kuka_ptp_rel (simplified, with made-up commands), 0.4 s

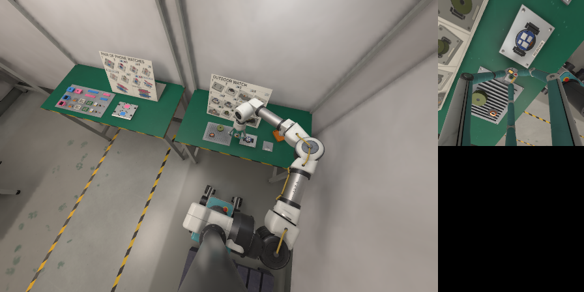R joints 105 12 -111 73 -77 74 53, 592 58 814, 0 1 -100, -100 -10 0, 32, tips 0 -21 199, 21 12 199, -20 11 199. Torso joints 266. Camera 129 17 1764, 33 13 -93, 35 -94 0

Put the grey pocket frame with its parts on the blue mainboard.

PTP_REL {A1 -0.23, A2 6.52, A3 -0.54, A4 1.71, A5 -1.20, A6 0.23, A7 -5.57}
GRIP(17.5)
